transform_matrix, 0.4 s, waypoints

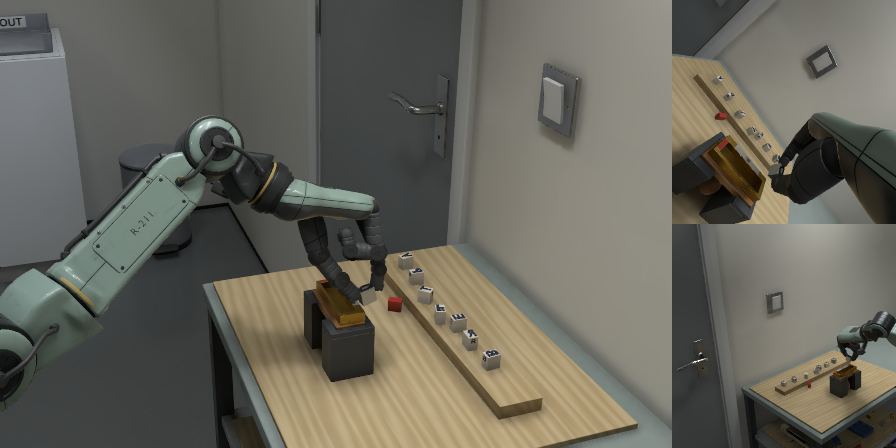R 577 68 140, 23 -36 -90, 97 -1 25, 5, tips 19 40 149, 21 74 150, 8 54 76, -14 51 67. Base. Camera 151 -805 676, 37 83 -42, 91 -40 1
matrix: 0.097 0.969 0.229 0.577 0.933 -0.009 -0.360 0.068 -0.346 0.248 -0.905 0.140; gripper: 0.005; thumb: 0.019 0.040 0.149; index: 0.021 0.074 0.150; middle: 0.008 0.054 0.076; ring: -0.014 0.051 0.067
base: 0.000 0.000 0.000

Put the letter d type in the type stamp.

matrix: 0.226 0.952 0.208 0.558 0.910 -0.130 -0.393 0.083 -0.347 0.278 -0.896 0.140; gripper: 0.000; thumb: 0.020 0.048 0.146; index: 0.022 0.065 0.148; ring: -0.013 0.050 0.068
